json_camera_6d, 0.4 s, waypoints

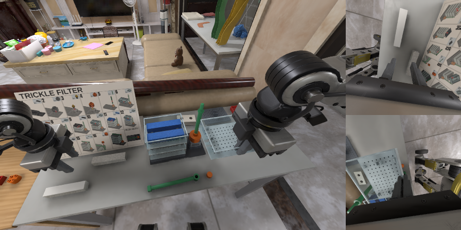R 178 89 337, 1 67 74, 18 73 -66, 3. L -322 147 404, -1 68 74, -19 -73 66, 39. Base. Camera 1314, 0 -68 -74
{"right": {"position": [0.178, 0.089, 0.337], "rotation": [0.983, -0.139, 0.120, 0.183, 0.726, -0.663], "gripper": 0.003}, "left": {"position": [-0.322, 0.147, 0.404], "rotation": [-0.982, 0.135, -0.132, -0.188, -0.725, 0.662], "gripper": 0.039}, "base": [0.000, 0.000, 0.000]}

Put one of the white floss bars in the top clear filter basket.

{"right": {"position": [0.033, 0.091, 0.323], "rotation": [0.983, -0.133, 0.124, 0.182, 0.727, -0.663], "gripper": 0.000}, "left": {"position": [-0.415, 0.239, 0.429], "rotation": [-0.982, 0.140, -0.125, -0.188, -0.724, 0.663], "gripper": 0.039}, "base": [0.000, 0.000, 0.000]}
